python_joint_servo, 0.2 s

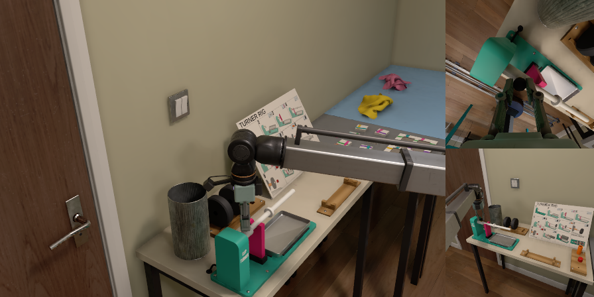R joints -29 97 259 260 0 -97 -10, 903 466 173, 0 0 -100, 62 -78 0, 24. Torso joints 583. Camera 296 1297 915, 56 -70 -45, -79 -61 -5
arm.servo_j([-0.499, 1.701, 0.259, 0.260, 0.002, -1.700, -0.172])
arm.gripper.move(0.024)
torso.move(0.583)

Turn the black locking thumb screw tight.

arm.servo_j([-0.500, 1.701, 0.259, 0.260, 0.002, -1.700, 0.055])
arm.gripper.move(0.015)
